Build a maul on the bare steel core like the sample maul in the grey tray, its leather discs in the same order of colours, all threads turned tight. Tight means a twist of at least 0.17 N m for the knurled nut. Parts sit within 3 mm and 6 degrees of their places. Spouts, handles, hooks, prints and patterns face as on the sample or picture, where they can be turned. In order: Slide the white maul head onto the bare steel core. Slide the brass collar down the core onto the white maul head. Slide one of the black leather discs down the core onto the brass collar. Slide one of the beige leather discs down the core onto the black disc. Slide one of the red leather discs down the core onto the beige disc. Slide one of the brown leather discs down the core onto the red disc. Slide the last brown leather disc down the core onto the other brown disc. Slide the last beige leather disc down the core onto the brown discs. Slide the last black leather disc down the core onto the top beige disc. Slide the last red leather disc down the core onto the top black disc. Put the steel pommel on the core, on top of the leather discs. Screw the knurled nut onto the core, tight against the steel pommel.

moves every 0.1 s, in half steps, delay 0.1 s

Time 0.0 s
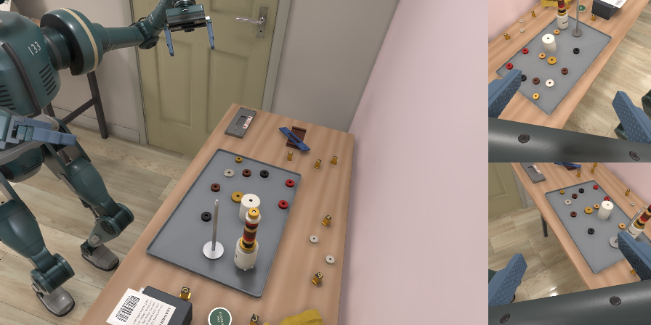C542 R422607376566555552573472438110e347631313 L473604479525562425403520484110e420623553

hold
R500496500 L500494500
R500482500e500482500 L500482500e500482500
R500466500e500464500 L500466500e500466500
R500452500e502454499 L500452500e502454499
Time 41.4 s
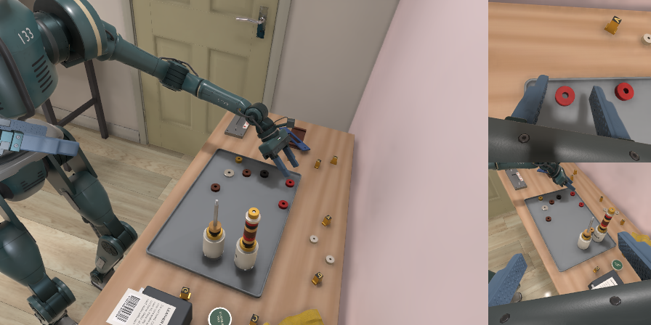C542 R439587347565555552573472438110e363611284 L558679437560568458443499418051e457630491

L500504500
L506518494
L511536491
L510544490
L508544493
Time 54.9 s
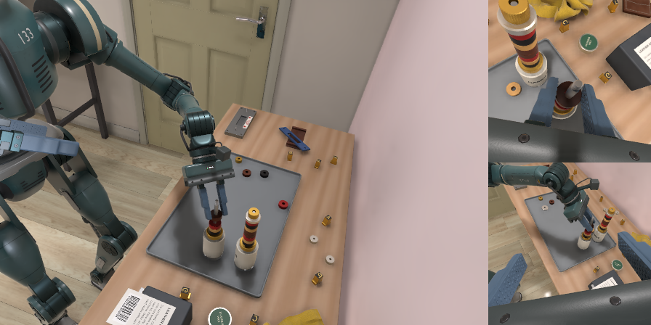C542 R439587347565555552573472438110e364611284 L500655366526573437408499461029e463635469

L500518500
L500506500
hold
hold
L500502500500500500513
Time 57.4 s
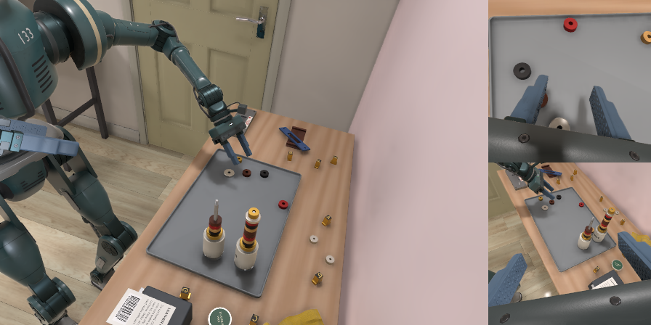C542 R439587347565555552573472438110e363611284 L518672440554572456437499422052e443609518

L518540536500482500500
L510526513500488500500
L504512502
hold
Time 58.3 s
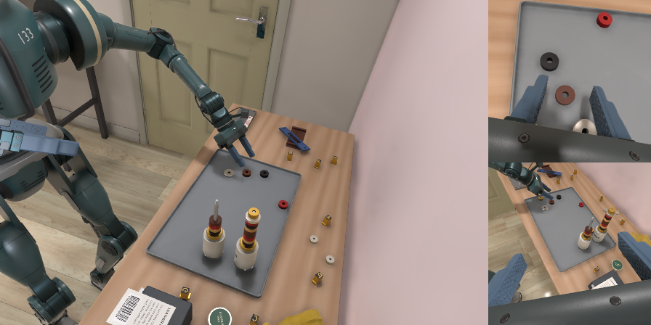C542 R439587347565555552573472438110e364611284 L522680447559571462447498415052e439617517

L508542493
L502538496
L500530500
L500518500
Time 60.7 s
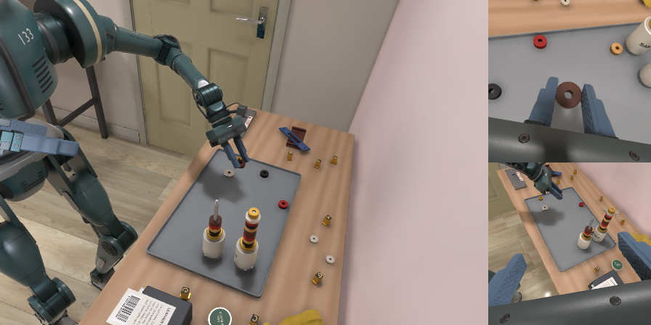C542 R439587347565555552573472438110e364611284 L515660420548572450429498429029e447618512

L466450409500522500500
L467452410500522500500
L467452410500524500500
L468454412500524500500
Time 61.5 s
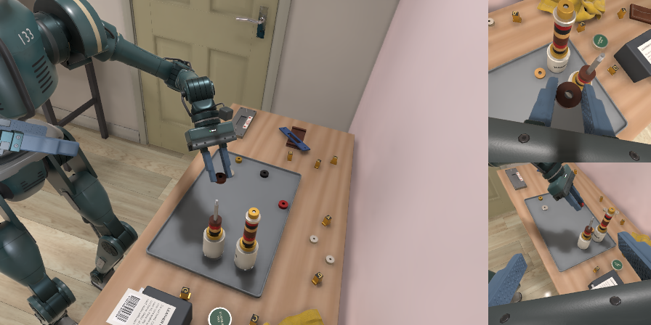C542 R439587347565555552573472438110e364611284 L501640382530572437410499457029e462627486

L485482462498508501500
L493490483500504500500
hold
L500500500
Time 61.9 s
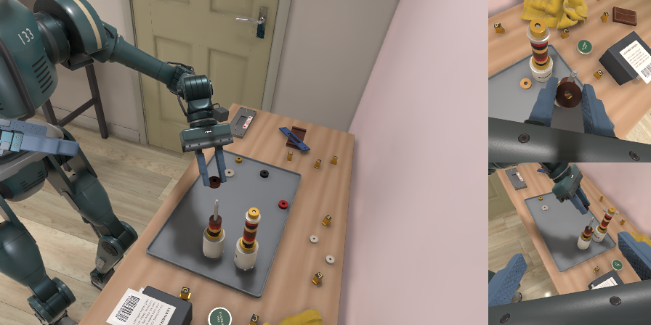C542 R439587347565555552573472438110e364611284 L498636375526572435408499462029e466627478

hold
L502502496
L506502478
L509500460
L511502455
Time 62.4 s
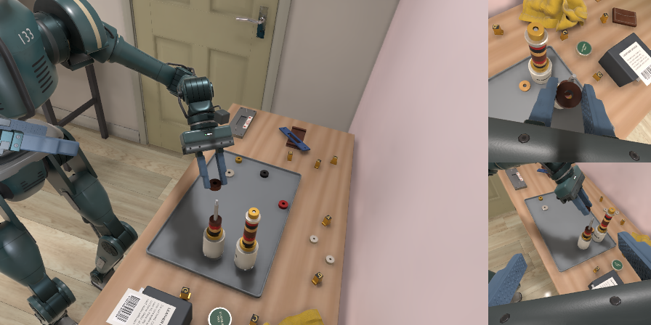C542 R439587347565555552573472438110e364611284 L499636372526572435408499462029e466628476

L510506462497498499500
L506510478
L502514492
L502514499
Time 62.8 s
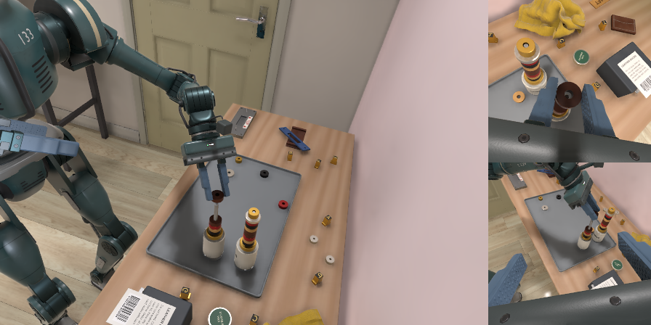C542 R439587347565555552573472438110e364611284 L500638366527571435408499461029e468629469

L500516500
L498526501
L500540500
L500558500
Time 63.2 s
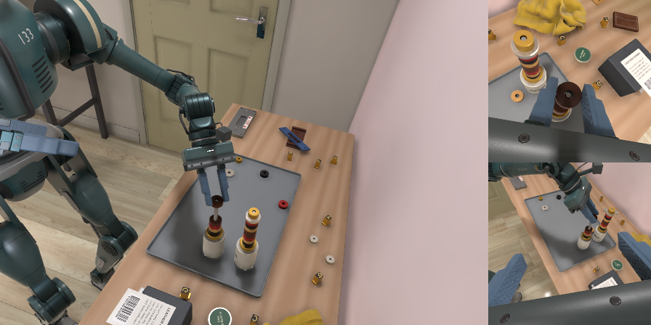C542 R439587347565555552573472438110e364611284 L500643366527571435408499461029e466630469

L500568500
L500560500
L500538500
L500516500
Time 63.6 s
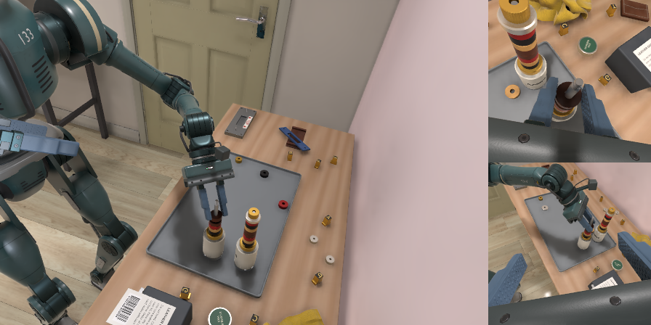C542 R439587347565555552573472438110e364611284 L500654366527571435408499461029e463635471

L500506500
hold
hold
L500502500501500502512
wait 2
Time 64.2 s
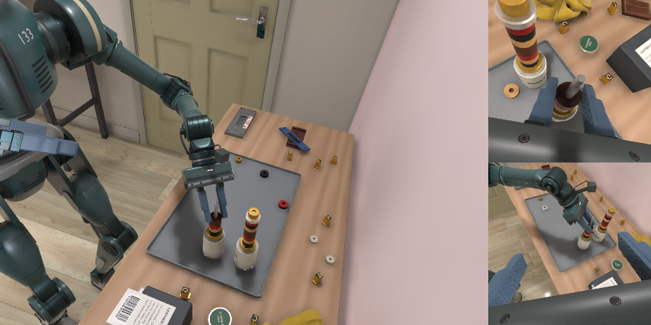C542 R439587347565555552573472438110e364611284 L500656366526571435408498461032e462635471

hold
L496496509499500498510
L489490525
L493492543499502498500
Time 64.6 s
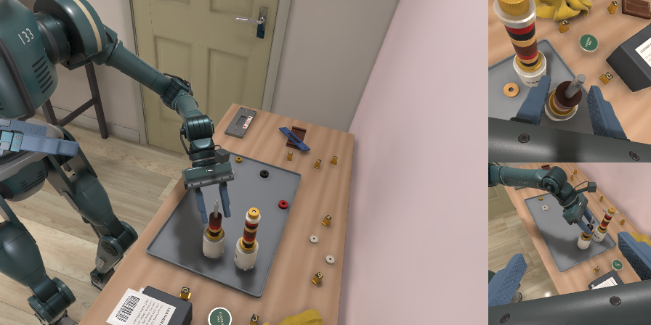C542 R439587347565555552573472438110e364611284 L500656366526571435408498461045e462635472

L508500558500508500500
L532518548498514501500
L562536524498518501500
L578552504497520499500
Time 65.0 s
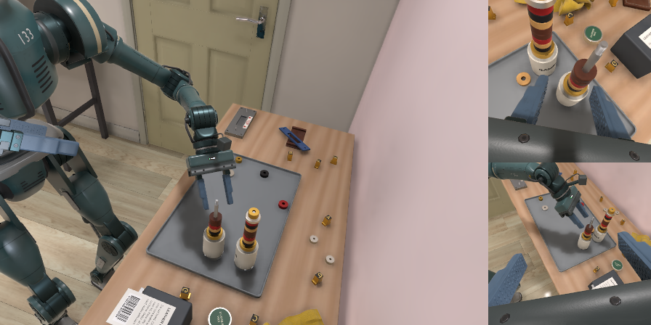C542 R439587347565555552573472438110e364611284 L502656376523570433406499466051e461632482

L583556496497520499500
L576560496497520499500
L563562494499522498500
L543558491499520498500
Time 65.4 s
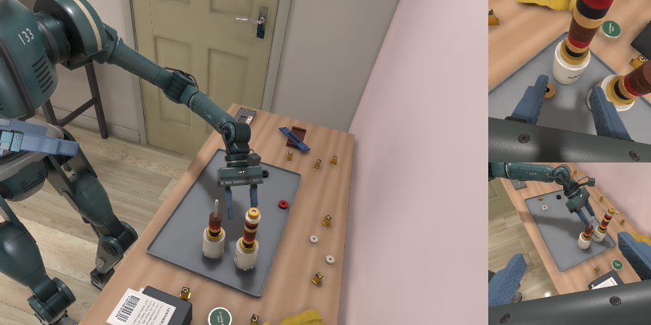C542 R439587347565555552573472438110e364611284 L518668376513569429402498480051e464632474

L523546492499516498500
L507528496499510498500
L502512499
hold
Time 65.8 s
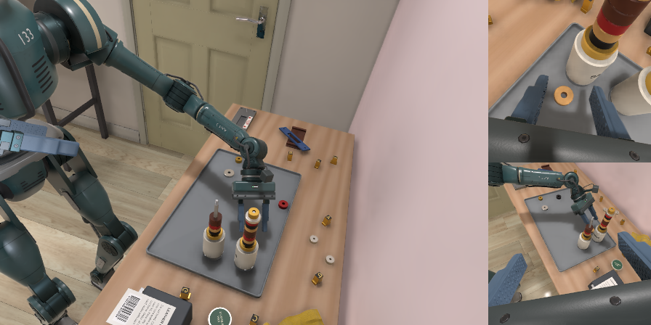C542 R439587347565555552573472438110e364611284 L524678374505568427400498492051e466633464

hold
L501518495
L502534487
L501540486
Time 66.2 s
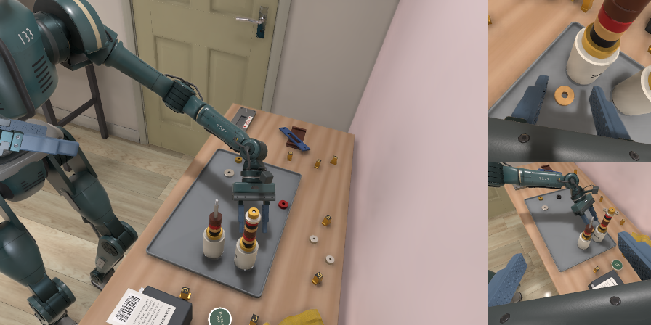C542 R439587347565555552573472438110e364611284 L524680374505568427400499493051e465633463

L500534488
L500528496
L499524498
L500522500
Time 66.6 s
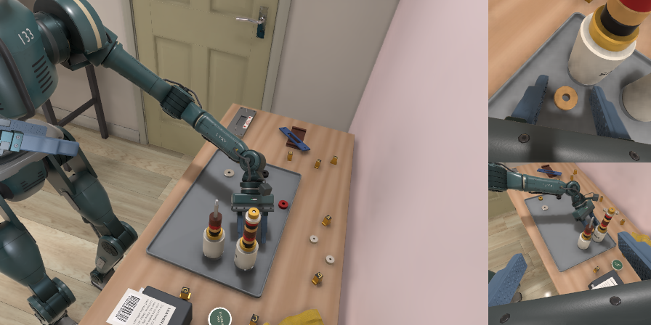C542 R439587347565555552573472438110e364611284 L524687371505568427400499493051e465635458

L500520500
L501512502
hold
L500500500
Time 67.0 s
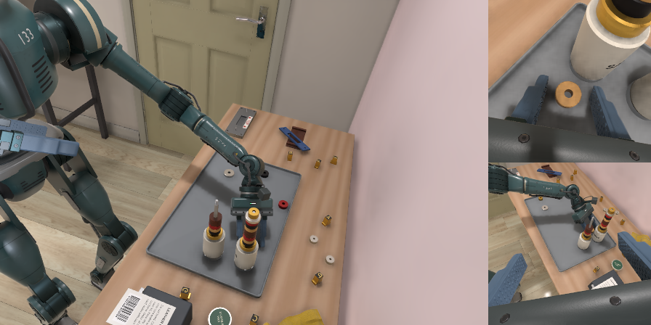C542 R439587347565555552573472438110e364611284 L524691371505568427400499493051e464636457

L500500500500500500472
hold
hold
hold
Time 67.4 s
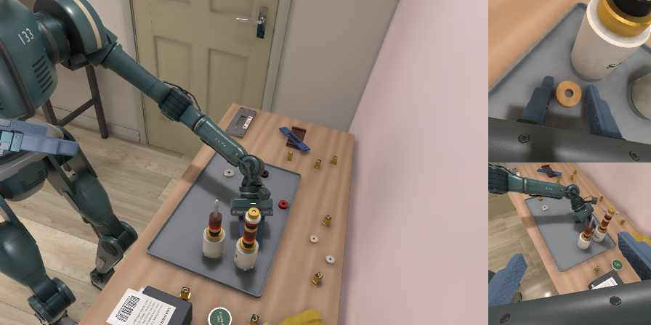C542 R439587347565555552573472438110e364611284 L524691371505568427400499493034e464636457

hold
hold
L500496500500500500493
L500482500
L500462500
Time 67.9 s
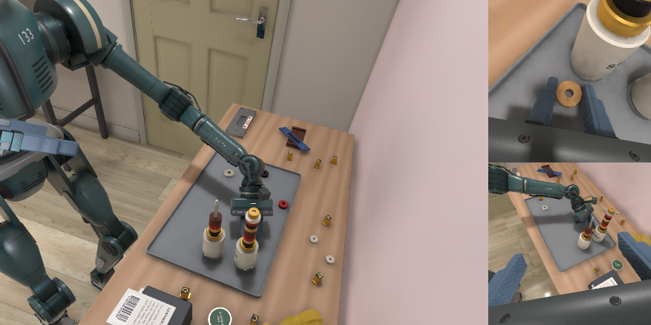C542 R439587347565555552573472438110e364611284 L524691371505568427400499493029e464636457

L496436505
L490418510
L482410522500496500500
L476410530500490500500e496486569
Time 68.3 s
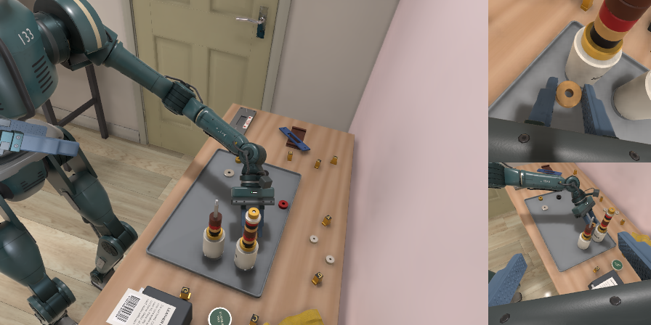C542 R439587347565555552573472438110e364611284 L524681372505568427400499492029e466633464

L466418540498488501500
L458422543498486501500
L451422539498484501500
L449420527500484500500
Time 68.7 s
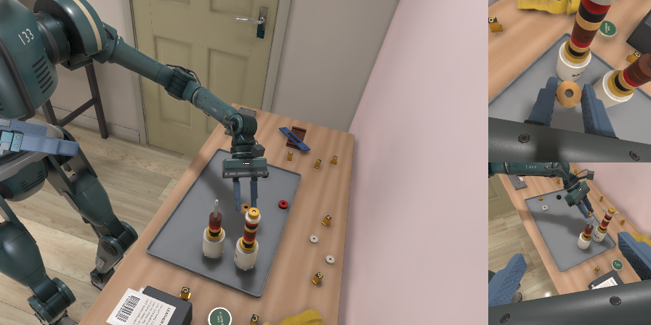C542 R439587347565555552573472438110e364611284 L518663380510568427401499485029e464629480

L444422507501482502500
L442426487501480502500
L448436470498482501500
L456450459498484501500
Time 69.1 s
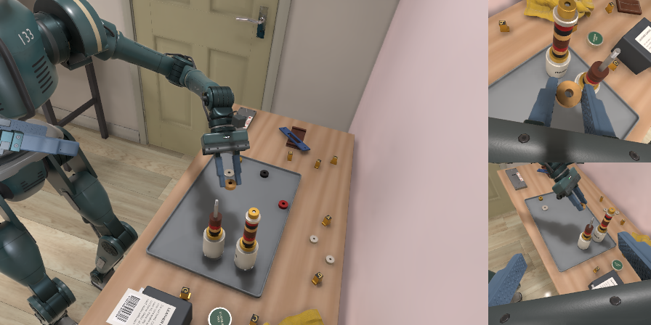C542 R439587347565555552573472438110e364611284 L506644384521568430405499470029e463624489

L467466459500488500500
L479480471500492500500
L489492485
hold
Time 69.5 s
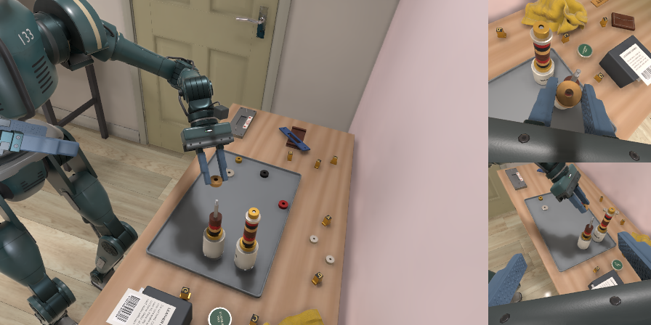C542 R439587347565555552573472438110e364611284 L498636376528568432408499461029e466625482

hold
hold
L505502481
L509504460
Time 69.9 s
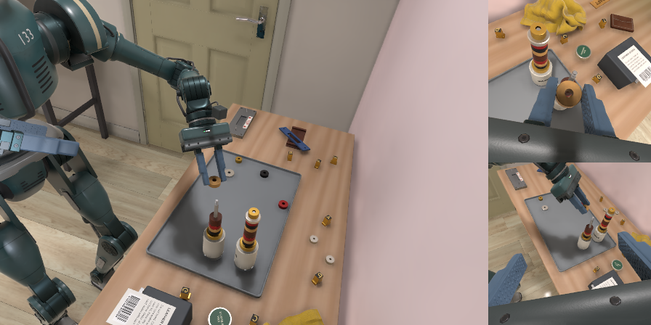C542 R439587347565555552573472438110e364611284 L498636375528568432408499461029e466625482

L511506455
L509506460
L507508475500500500500
L501514490
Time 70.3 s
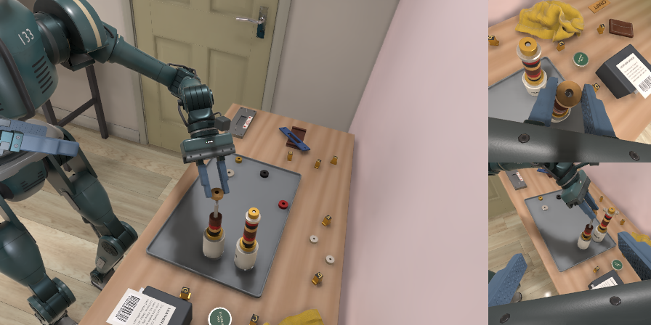C542 R439587347565555552573472438110e364611284 L500637366528568432408499461029e468627473

L502514499
L500516500
L500522500
L500530500
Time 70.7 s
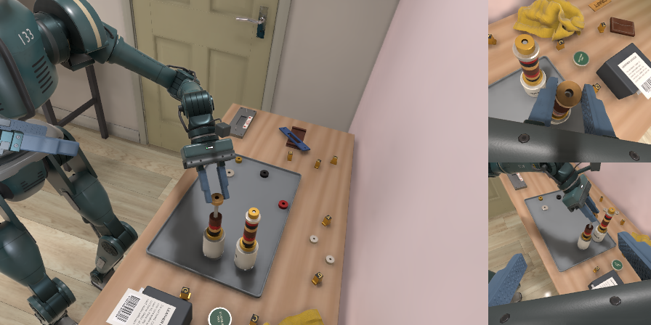C542 R439587347565555552573472438110e364611284 L500640366527568432408499461029e467628472

L500546500
L499560503
L500552500
L500534500
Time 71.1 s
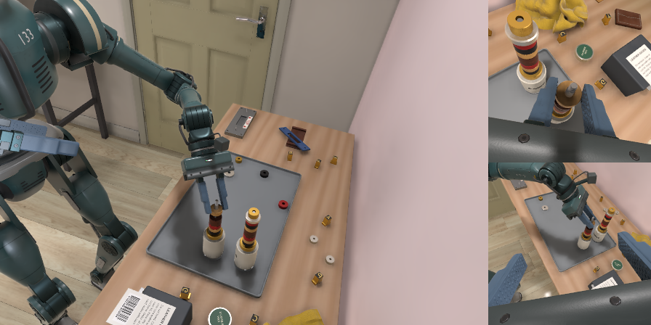C542 R439587347565555552573472438110e364611284 L500650366527568432408499461029e465631474

L500516500
hold
hold
hold
L500502500500500500512
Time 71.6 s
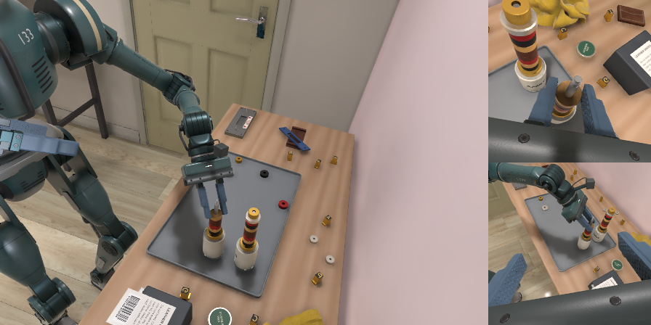C542 R439587347565555552573472438110e364611284 L500653366528568432408499461029e463633474

hold
hold
hold
L496496509500500500510
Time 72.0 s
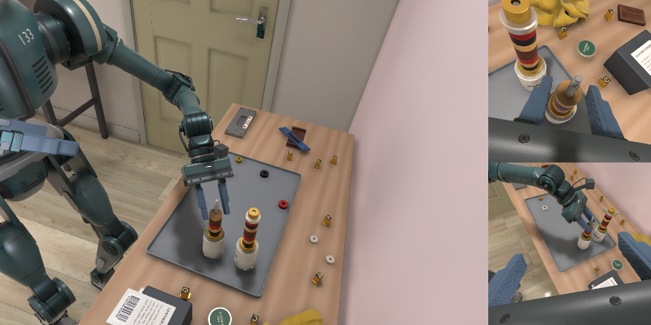C542 R439587347565555552573472438110e364611284 L500654366528568432408499461041e463633474

L488490528
L486486552500498500500
L488488576500496500500
L506498591500492500500
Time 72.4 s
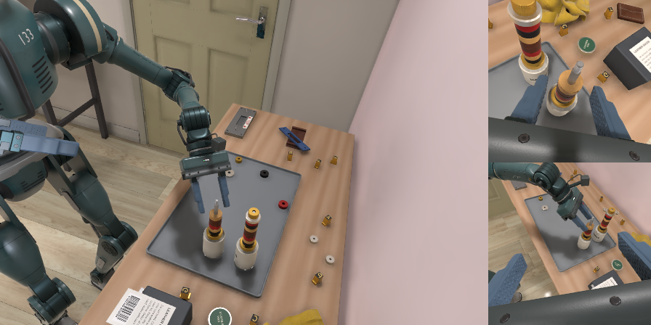C542 R439587347565555552573472438110e364611284 L498652372528568432408499461051e462631480

L529512594501486502500
L545524594501480502500
L552528595500480500500
L554528594500480500500
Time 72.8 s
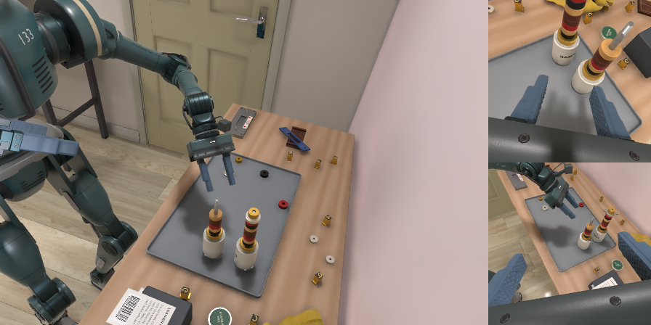C542 R439587347565555552573472438110e364611284 L503654391534568435412498452051e457625497

L554528594500480500500
L553528592503480501500
L553528592503480501500
L554528594500480500500
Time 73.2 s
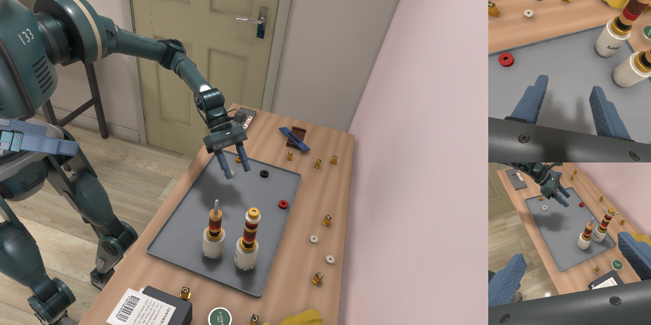C542 R439587347565555552573472438110e364611284 L515660411543569441420498440051e452618508

L551528593500480500500
L551528593502482499500
L552530590502484499500
L549538585501482502500
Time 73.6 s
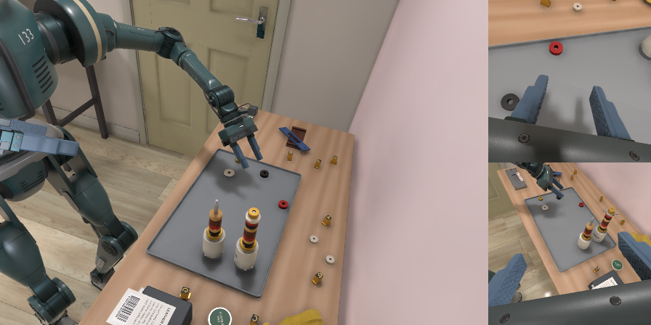C542 R439587347565555552573472438110e364611284 L526666431551569448430498429051e449611514

L546546573501480502500
L537548553500482500500
L523542528502484499500
L511528512502488499500
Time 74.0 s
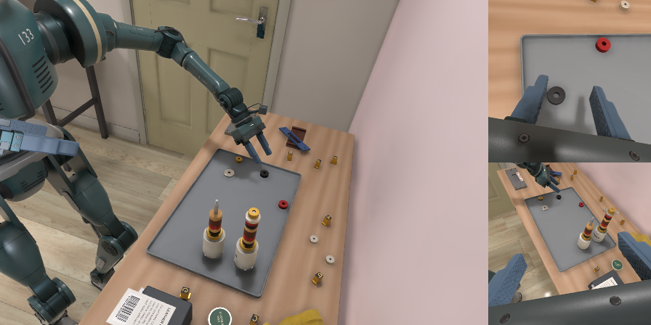C542 R439587347565555552573472438110e364611284 L536675446556570455440498420051e448613514

L504512502
hold
hold
hold
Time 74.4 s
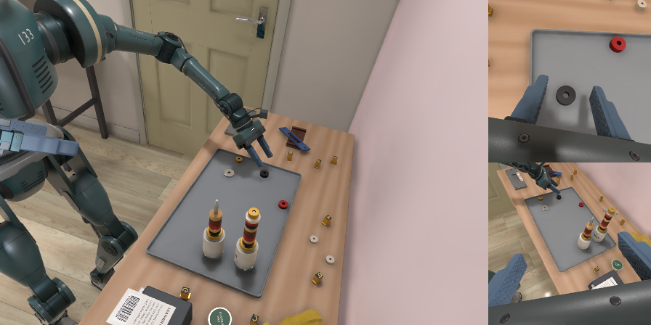C542 R439587347565555552573472438110e364611284 L537679447559570459444499417051e447616512

hold
L506520494
L510538490
L510546490
L508542493500502500500
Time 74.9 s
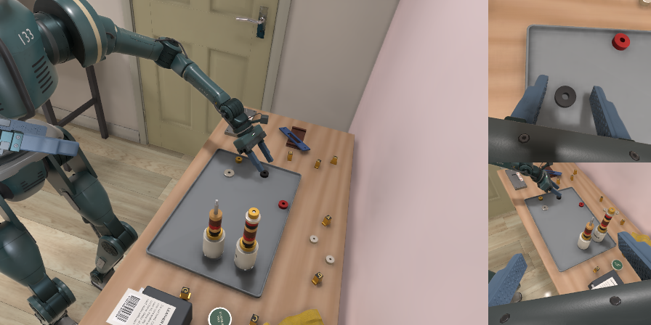C542 R439587347565555552573472438110e364611284 L538684446559570459444499417051e448619510

L502538496
L502530499
L501518502
L500506500
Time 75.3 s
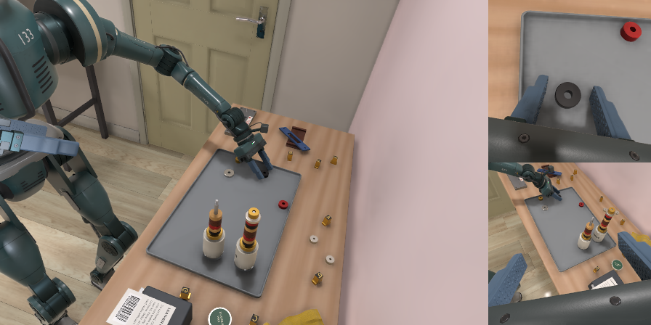C542 R439587347565555552573472438110e364611284 L539692445558570458443499418051e448624506

hold
L500500500500500500472
hold
hold
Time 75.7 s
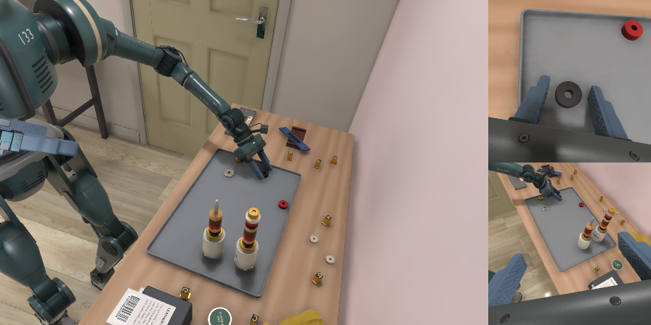C542 R439587347565555552573472438110e364611284 L539692445558570458443499418043e448625506

hold
hold
hold
L500496500500498500493
L500478500500498500504
